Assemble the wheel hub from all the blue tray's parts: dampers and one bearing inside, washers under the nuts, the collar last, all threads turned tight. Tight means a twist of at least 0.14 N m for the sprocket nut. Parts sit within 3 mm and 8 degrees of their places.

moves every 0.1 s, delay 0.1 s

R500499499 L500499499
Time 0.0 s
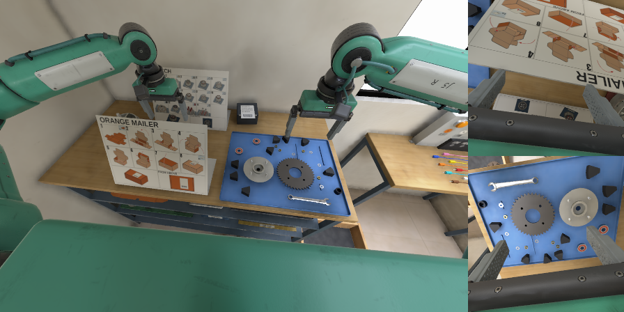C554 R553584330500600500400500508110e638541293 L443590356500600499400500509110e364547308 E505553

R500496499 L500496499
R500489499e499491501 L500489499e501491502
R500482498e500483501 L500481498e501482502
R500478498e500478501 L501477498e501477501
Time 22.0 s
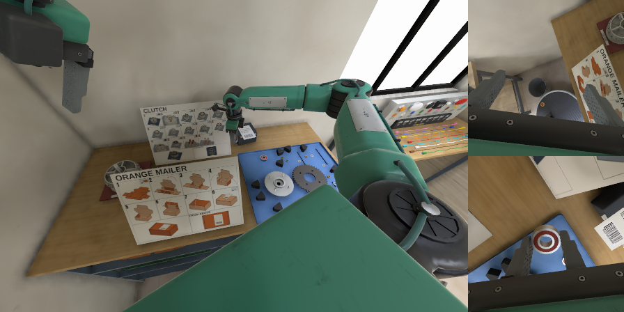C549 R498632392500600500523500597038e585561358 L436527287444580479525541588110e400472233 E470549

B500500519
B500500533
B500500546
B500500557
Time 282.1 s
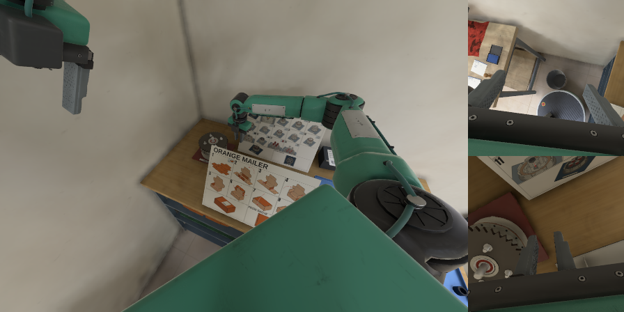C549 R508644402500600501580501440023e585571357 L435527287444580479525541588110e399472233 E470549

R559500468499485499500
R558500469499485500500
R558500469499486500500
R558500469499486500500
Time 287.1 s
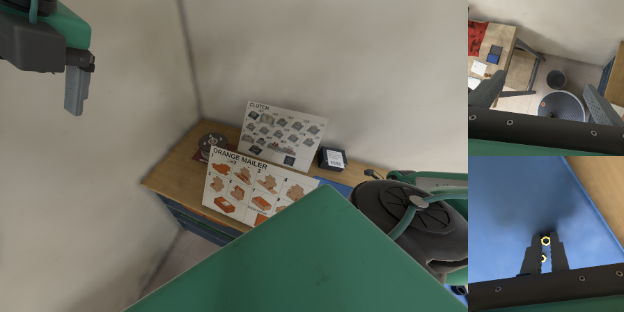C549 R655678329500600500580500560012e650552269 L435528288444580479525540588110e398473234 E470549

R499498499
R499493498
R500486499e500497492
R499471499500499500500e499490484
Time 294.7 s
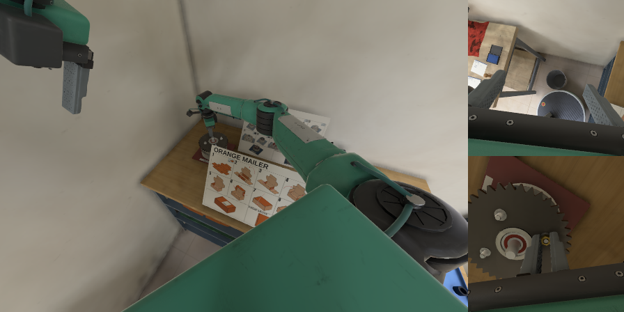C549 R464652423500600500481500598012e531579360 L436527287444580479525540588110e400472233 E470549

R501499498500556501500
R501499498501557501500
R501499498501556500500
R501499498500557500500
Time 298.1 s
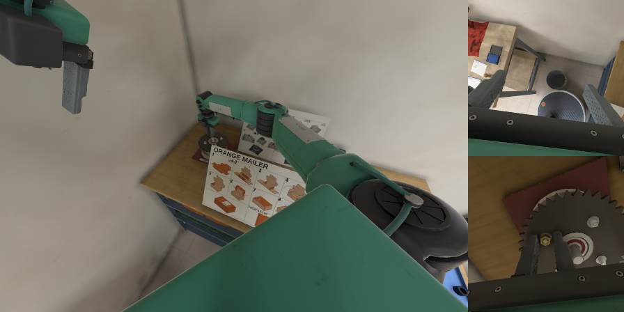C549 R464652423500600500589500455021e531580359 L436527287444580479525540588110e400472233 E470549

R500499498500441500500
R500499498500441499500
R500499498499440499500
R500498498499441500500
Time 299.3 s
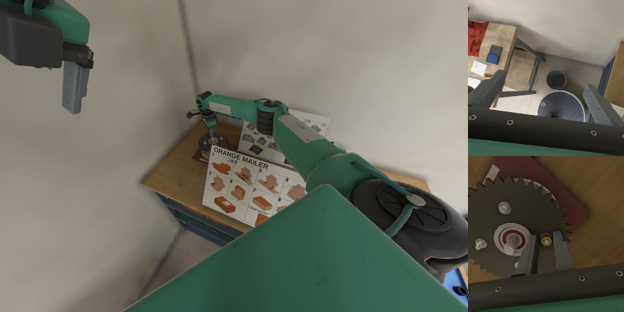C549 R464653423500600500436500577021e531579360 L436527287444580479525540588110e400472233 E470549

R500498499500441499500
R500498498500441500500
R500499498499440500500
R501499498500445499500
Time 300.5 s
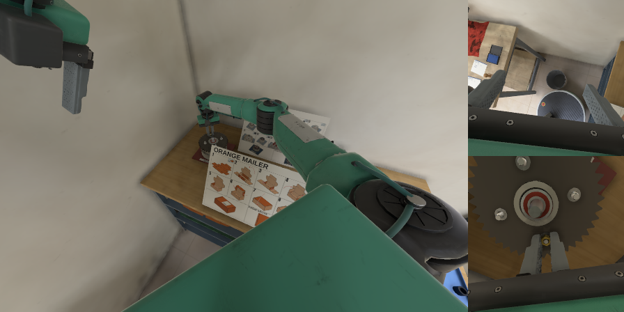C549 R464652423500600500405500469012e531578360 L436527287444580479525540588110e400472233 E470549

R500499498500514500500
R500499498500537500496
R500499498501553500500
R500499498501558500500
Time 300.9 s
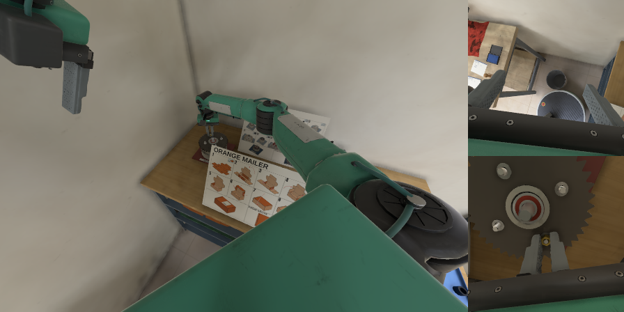C549 R464652423500600500400500504012e531578360 L436527287444580479525540588110e400472233 E470549

R500499498501559501500
R501499498501559501500
R501499498500559501500
R501499498500559501500
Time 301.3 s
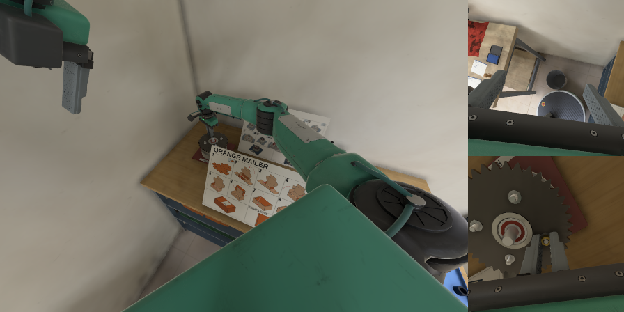C549 R464652423500600500448500585012e531579360 L436527287444580479525541588110e400472233 E470549

R501499498501559500500
R501499498501558500500
R501499498500559500500
R501499498500560500500
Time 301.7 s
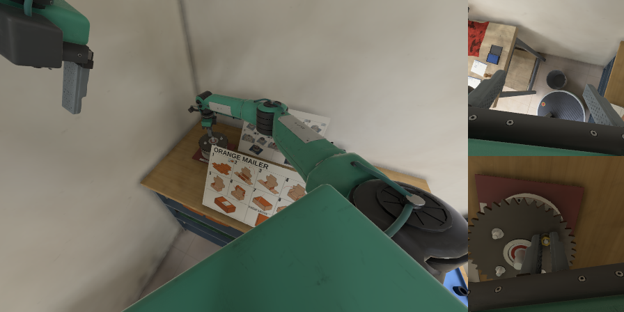C549 R464653423500600500531500595012e531579360 L436527287444580479525540588110e400472233 E470549

R501499498501559500500
R501499497501558500500
R501499497501559501500
R501499497500560501500
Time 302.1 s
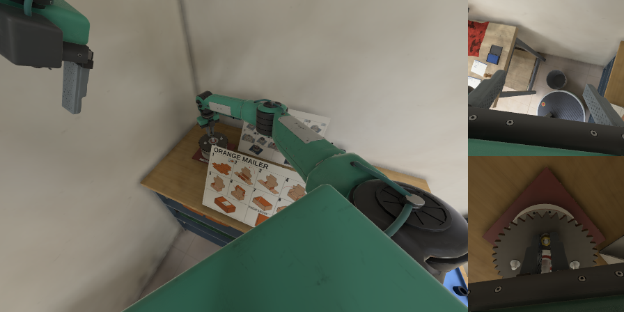C549 R464653423500600500588500547012e531579359 L436527287444580479525540588110e400472233 E470549

R501499497500559500500
R500499497500559500500
R500499497500559500500
R500499497500559500500
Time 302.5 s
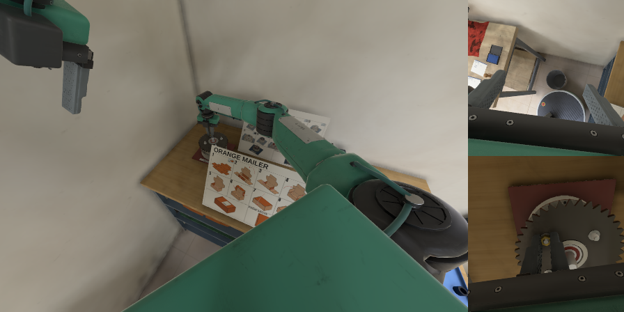C549 R464653423500600500593500462012e531580359 L436527287444580479525540588110e400472233 E470549

R500499497500559500500
R500499497501559501500
R500499497501559501500
R500499498500558501500
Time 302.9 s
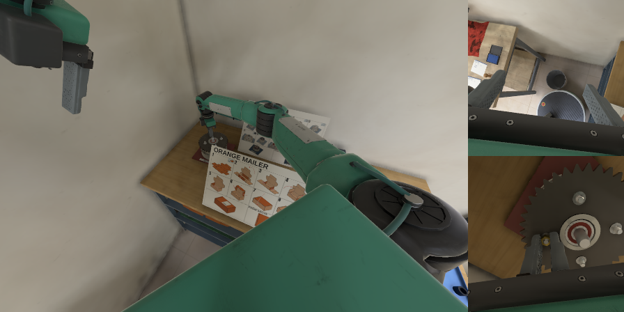C549 R464653423500600501520501402012e532581359 L436527287444580479525540588110e400472233 E470549

R500499498500546500500
R500499498500523500500
hold
hold
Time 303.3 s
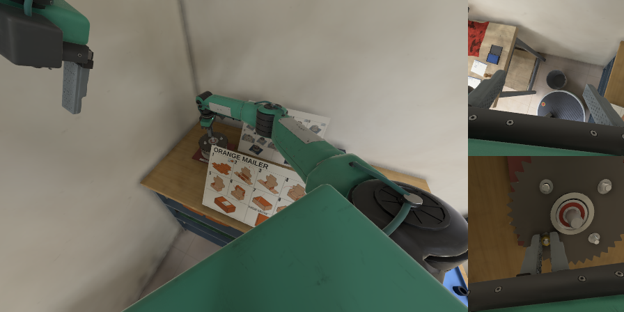C549 R464653423500600500478500402012e531581359 L436527287444580479525540588110e400472233 E470549

R500499498500500500510
R500499498500500500509
hold
R500498498
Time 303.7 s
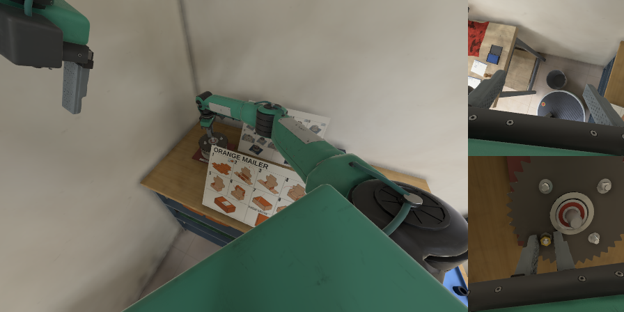C549 R464653423500600500478500402021e531581359 L436527287444580479525540588110e400472233 E470549

hold
hold
R501498498500496500500
R500498498500476500500
R500499499500454500500
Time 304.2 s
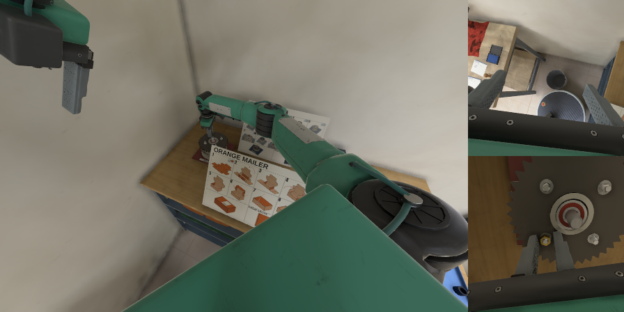C549 R464653423500600500485500401021e531581359 L436527287444580479525540588110e400472233 E470549

R500499499500443500500
R501499498500441500500
R501498498500441500500
R501499498500441499500
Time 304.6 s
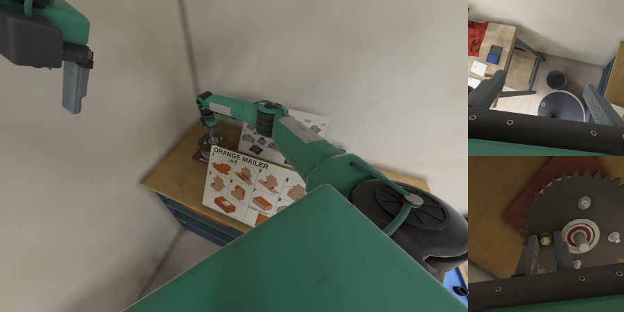C549 R464653423500600500571500429021e532580359 L436527287444580479525540588110e400472233 E470549

R500499499500441499500
R500499498500442500500
R500498498500441500500
R501498498500441499500
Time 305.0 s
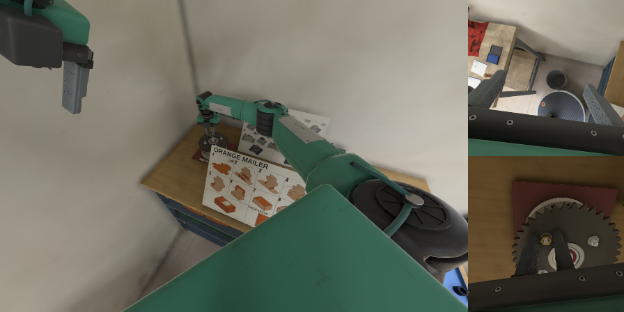C549 R464653423500600500600500497021e531580360 L436527287444580479525540588110e400472233 E470549

R500498499500441499500
R500499499499441500500
R500499498499441500500
R500499498500442500500
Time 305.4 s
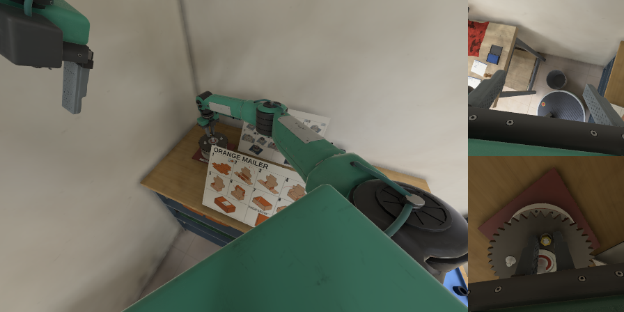C549 R464653423500600500558500581021e531579360 L436527287444580479525540588110e400472233 E470549

R501498498500441500500
R501498498500441499500
R500498498500441499500
R500498498500441500500
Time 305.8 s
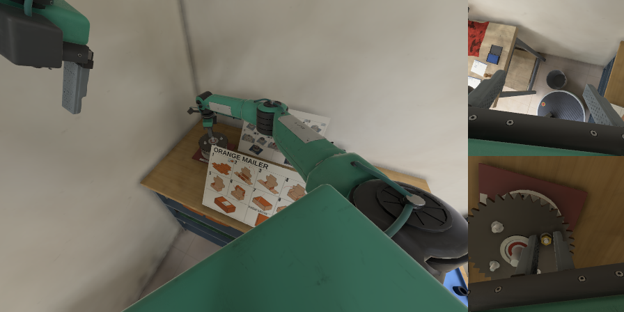C549 R464653423500600500485500599021e531579360 L436527287444580479525540588110e400472233 E470549

R500499499499441500500
R501499499499441499500
R500499498500441499500
R500498498500441500500
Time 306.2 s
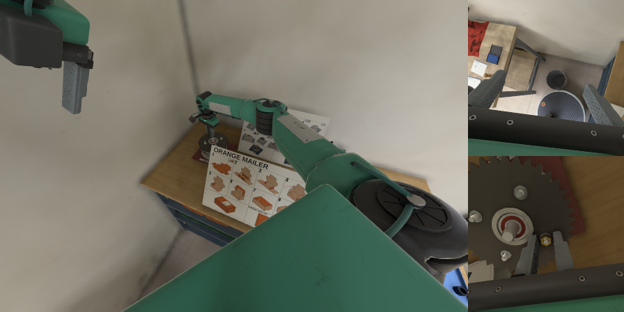C549 R464653423500600500415500552021e531578360 L436527287444580479525540588110e400472233 E470549

R500498498500441500500
R501498498500445500500
R501499498500465500500
hold
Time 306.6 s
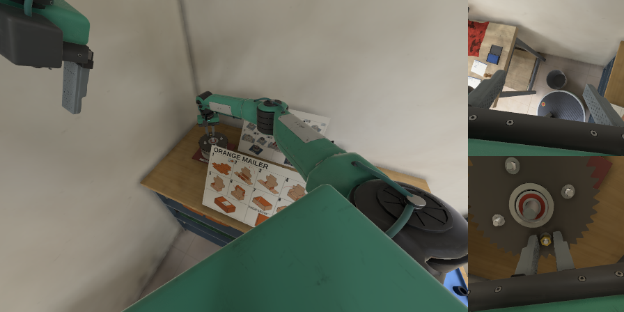C549 R464653423500600500404500471021e532578360 L436527287444580479525540588110e400472233 E470549

R500499498500498499500
hold
hold
R500498498500500500488
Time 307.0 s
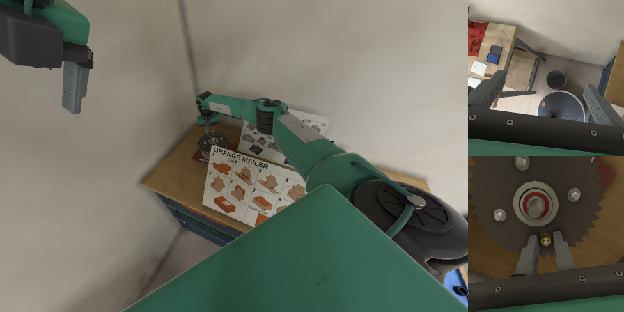C549 R464653423500600500405500470021e531578360 L436527287444580479525540588110e400472233 E470549

hold
hold
hold
R501499498500504500500
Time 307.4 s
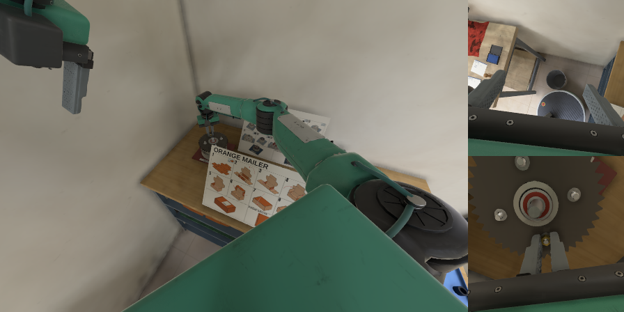C549 R464653423500600500405500470012e531578360 L436527287444580479525540588110e400472233 E470549

R501499498500525501496
R501499498500546501500
R501499498500556500500
R501499498501559500500
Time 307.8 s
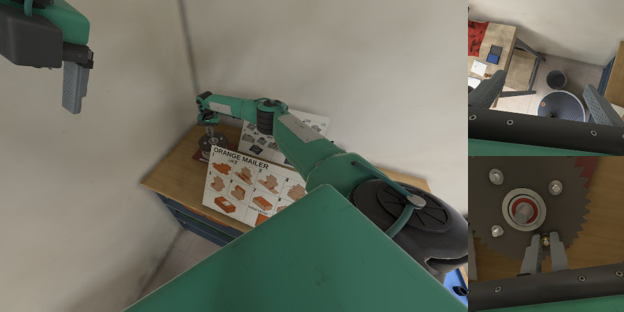C549 R464653423500600500403500525012e531578360 L436527287444580479525540588110e400472233 E470549

R501499498501559500500
R501499498501558500500
R501499498500559501500
R501499498501559501500
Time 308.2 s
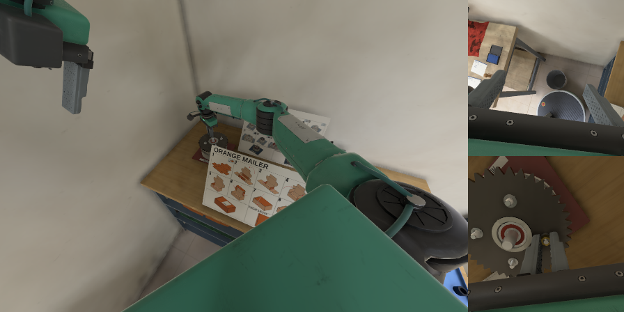C549 R464653423500600500447500585012e531578360 L436527287444580479525540588110e400472233 E470549

R501499498501559500500
R501499498500559500500
R501498498500559500500
R501498498501559500500
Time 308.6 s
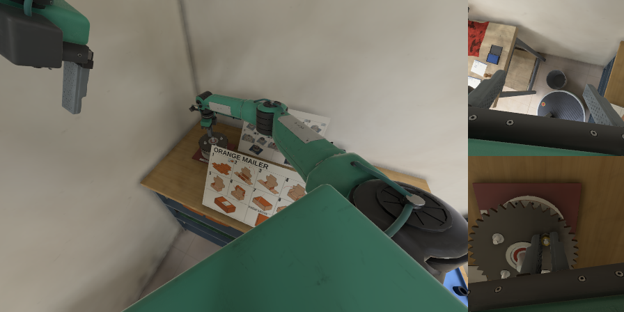C549 R464653423500600500532500595012e531579360 L436527287444580479525540588110e400472233 E470549

R501498498501559500500
R501498498501559500500
R501498497500559500500
R500498497501559501500
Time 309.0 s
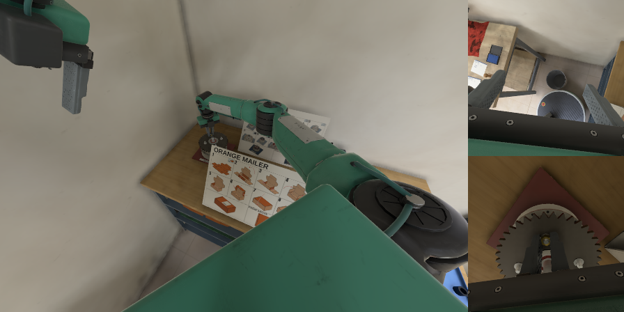C549 R464653423500600500593500537012e531579359 L436527287444580479525541588110e400472233 E470549

R500498497501559500500
R500498497500558500500
R500498497500558501500
R500498497500559501500
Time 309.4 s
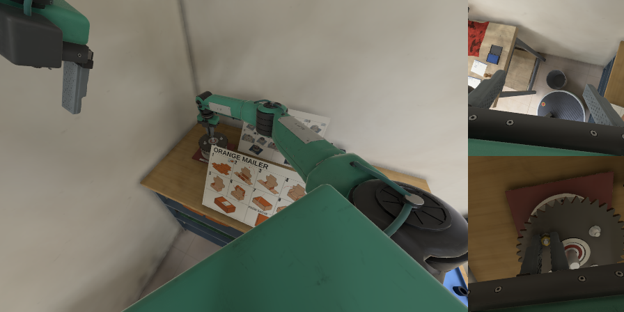C549 R464653423500600500588500453012e531580359 L436527287444580479525540588110e400472233 E470549

R500498498500559500500
R500498498500559500500
R500498498501559501500
R500498498501555500500
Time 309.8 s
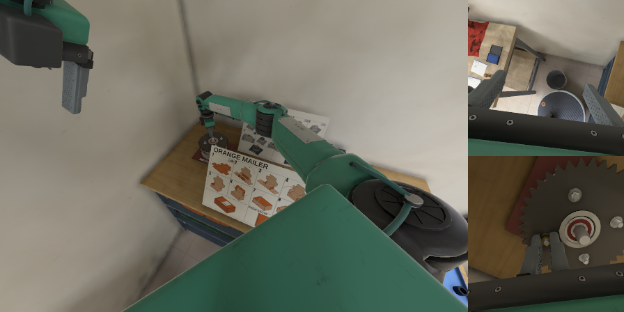C549 R464653423500600500509500400012e531581359 L436527287444580479525540588110e400472233 E470549

R500498498501535500500
hold
hold
hold
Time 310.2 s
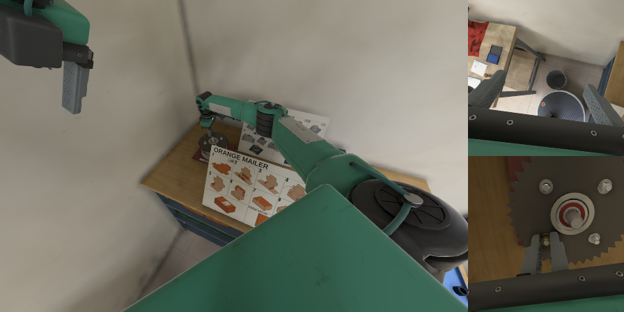C549 R464653423500600500479500402012e531581359 L436527287444580479525541588110e400472233 E470549

hold
hold
R500497498
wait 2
R500497498500500500510
R500497498500500500509
hold
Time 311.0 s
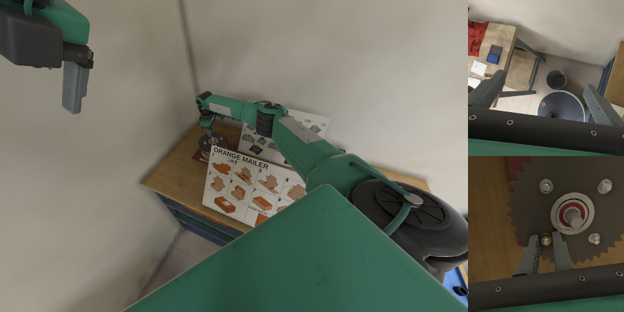C549 R464652423500600500479500402021e531581359 L436527287444580479525540588110e400472233 E470549

hold
hold
hold
R500499498500487500500
R500498498500464500500
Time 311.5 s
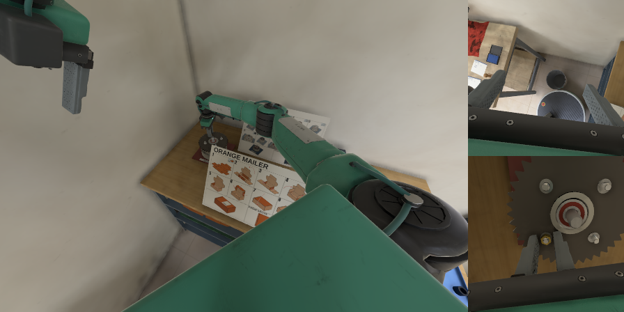C549 R464653423500600500486500401021e531581359 L436527287444580479525540588110e400472233 E470549

R501498498500448500500
R501499498500442500500
R501499498500441499500
R501499499500441499500
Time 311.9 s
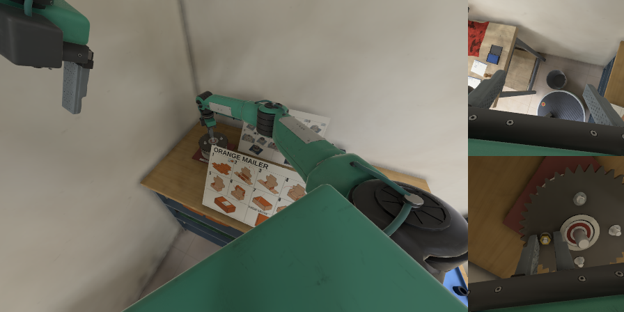C549 R464653423500600500562500422021e532580360 L436527287444580479525540588110e400472233 E470549

R500498499499441500500
R500498498499441500500
R500498498500441500500
R500499498500441500500
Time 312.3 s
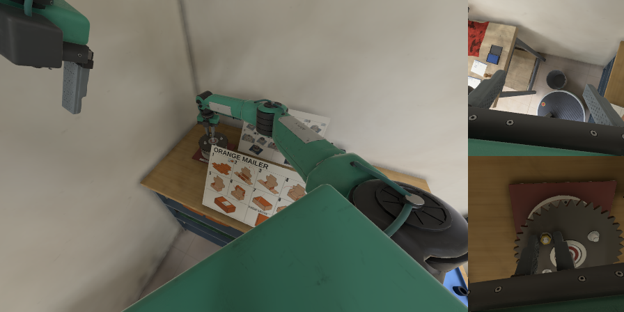C549 R464652423500600500599500487021e531580360 L436527287444580479525540588110e400472233 E470549

R501499498500441499500
R500499498500441499500
R500498499500441500500
R500498498500441500500
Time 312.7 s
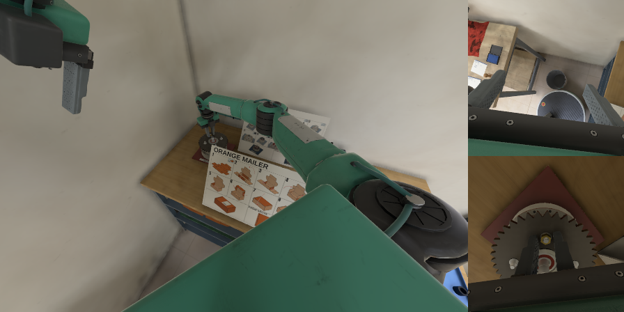C549 R464653423500600500574500568021e531579360 L436527287444580479525540588110e400472233 E470549

R501498498500441500500
R501498498499441500500
R501498499499441499500
R500499499500441499500
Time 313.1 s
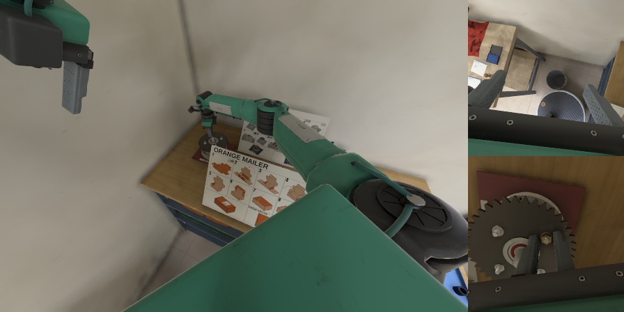C549 R464652423500600500484500599021e531578360 L436527287444580479525540588110e400472233 E470549

R500499498500442500500
R500499498500441500500
R500498498500441500500
R500498498499441500500
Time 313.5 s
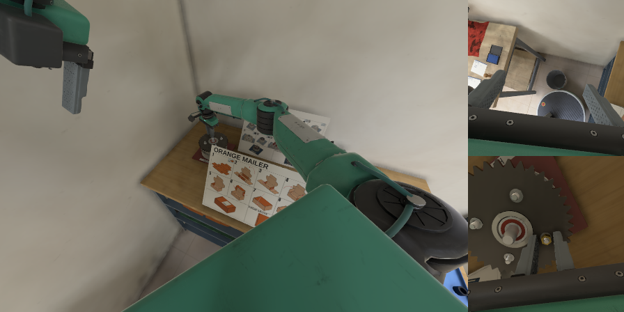C549 R464653423500600500421500561021e532578360 L436527287444580479525540588110e400472233 E470549

R501499498499442499500
R500499498500441499500
R500499498500454500500
R501498499500477500500
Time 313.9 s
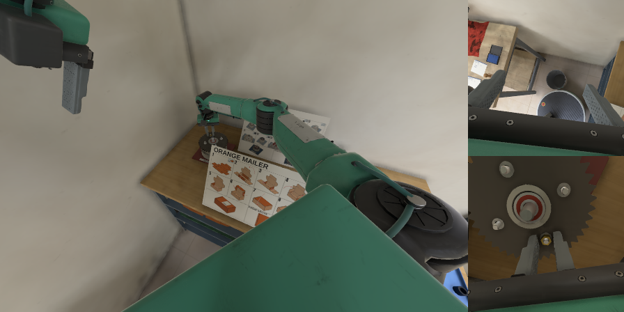C549 R464652423500600500402500480021e531578360 L436527287444580479525540588110e400472233 E470549

hold
R500499498
hold
R500499498
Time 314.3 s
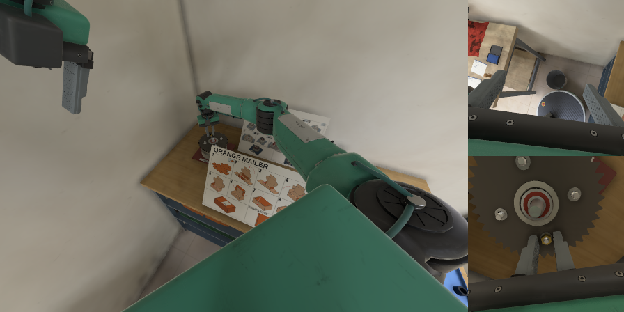C549 R464653423500600500405500470021e531578360 L436527287444580479525540588110e400472233 E470549

R500498498500500500488
hold
hold
hold
R501498498500504500496
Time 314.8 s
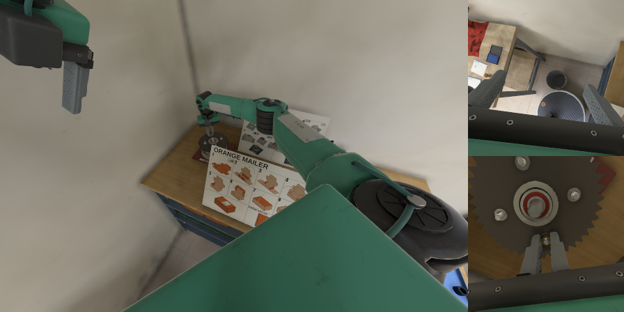C549 R464653423500600500405500470012e531578360 L436527287444580479525540588110e400472233 E470549

R501498498500524500500
R501499498501546500500
R500499498501557500500
R501499498501559501500
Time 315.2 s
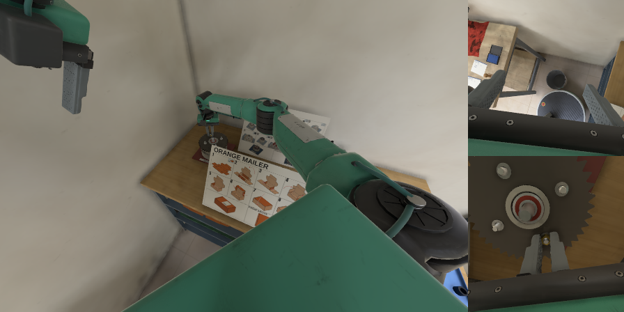C549 R464653423500600500400500504012e531578360 L436527287444580479525540588110e400472233 E470549

R501499498500559501500
R501499498500559501500
R501499498500559500500
R501499498501559500500
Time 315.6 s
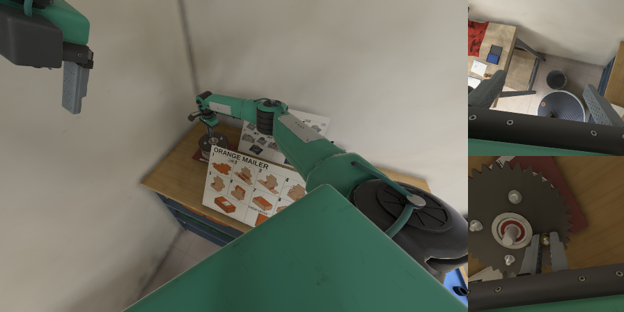C549 R464653423500600500438500579012e531578360 L436527287444580479525540588110e400472233 E470549

R501499498501559500500
R501499498501559500500
R501499498501559500500
R501499498501559500500
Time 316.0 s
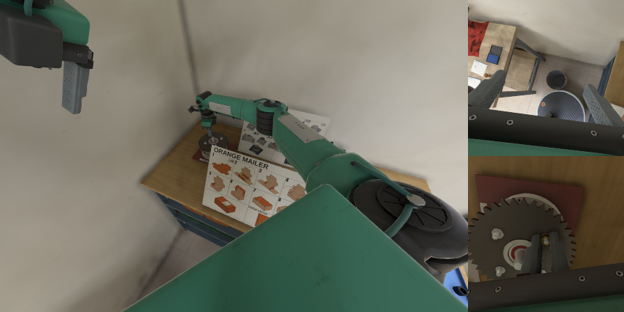C549 R464653423500600500531500595012e531579360 L436527287444580479525540588110e400472233 E470549

R501499498500559500500
R501499497500559501500
R501499497501559500500
R501499497501559500500
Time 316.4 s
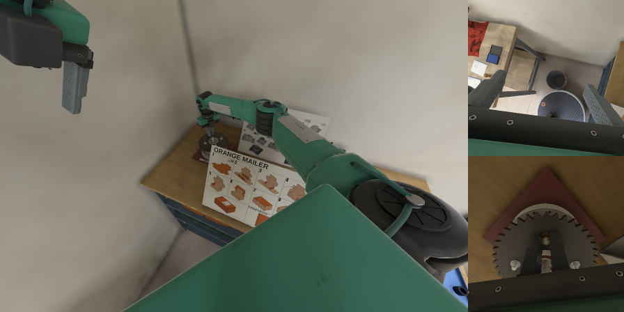C549 R464653423500600500593500537012e532579360 L436527287444580479525540588110e400472233 E470549

R501499497500559500500
R501499497500558500500
R500500497500559500500
R500500497500559500500
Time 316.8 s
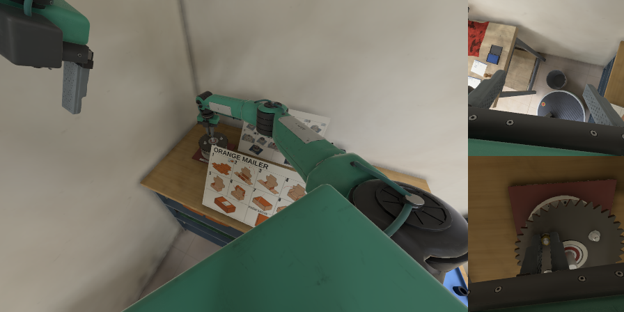C549 R464653423500600500593500463012e532580359 L436527287444580479525540588110e400472233 E470549

R500500497500559501500
R500500497501560501500
R500500498500559500500
R500500498500554500500
